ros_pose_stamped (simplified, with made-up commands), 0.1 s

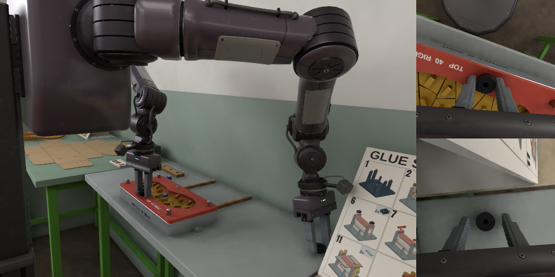R 510 -323 23, -1 -24 -97, -100 1 0, 50. L 272 135 61, 0 0 -100, -24 97 0, 29. Base. Camera -119 -672 399, 61 77 -19, 79 -62 3
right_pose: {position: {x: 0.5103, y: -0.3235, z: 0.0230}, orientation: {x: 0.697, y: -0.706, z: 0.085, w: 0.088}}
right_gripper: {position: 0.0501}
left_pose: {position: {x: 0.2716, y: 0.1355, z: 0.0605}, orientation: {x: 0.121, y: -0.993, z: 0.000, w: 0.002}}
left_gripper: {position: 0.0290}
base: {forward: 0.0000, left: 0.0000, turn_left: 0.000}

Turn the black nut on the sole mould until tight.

right_pose: {position: {x: 0.5104, y: -0.3232, z: 0.0179}, orientation: {x: 0.696, y: -0.707, z: 0.084, w: 0.087}}
right_gripper: {position: 0.0101}
left_pose: {position: {x: 0.2716, y: 0.1349, z: 0.0601}, orientation: {x: 0.116, y: -0.993, z: 0.004, w: 0.002}}
left_gripper: {position: 0.0441}
base: {forward: 0.0000, left: -0.0001, turn_left: 0.000}
